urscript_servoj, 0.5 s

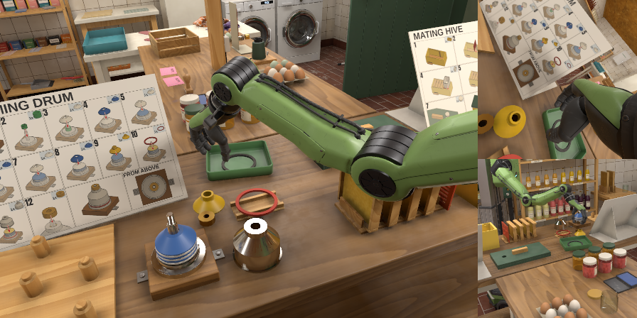R joints 47 20 66 -78 2, 685 -384 970, -5 -20 -98, 96 -27 0, 48, tips 15 15 124, 21 77 125, 4 78 125, -12 79 122. Torso joints 725. Base. Camera 333 196 1362, 38 -76 -52, -91 -41 -7
servoj([0.8233, 0.3405, 1.1578, -1.3650, 0.0298])
rq_move(128)
set_thumb([0.015, 0.015, 0.124])
set_index([0.021, 0.077, 0.125])
set_middle([0.004, 0.078, 0.125])
set_ring([-0.012, 0.079, 0.122])
set_torso([0.725])
set_base([0.000, 0.000, 0.0000])

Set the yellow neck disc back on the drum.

servoj([0.7603, 0.2755, 1.2371, -1.3994, 0.3221])
rq_move(132)
set_thumb([0.015, 0.017, 0.124])
set_index([0.021, 0.078, 0.125])
set_base([0.000, 0.000, -0.0003])
